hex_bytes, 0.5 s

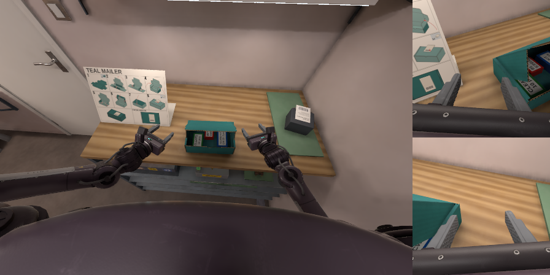R 221 566 403, -17 37 91, 96 -13 24, 75. L -189 534 367, 34 41 84, 87 21 -45, 64. Base. Head 3 58. Camera 692, 0 85 53, 100 0 0

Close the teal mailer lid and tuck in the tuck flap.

6C54A66939E468C881FFFD1E9A46BA5A57A5AC56A9800800800800800
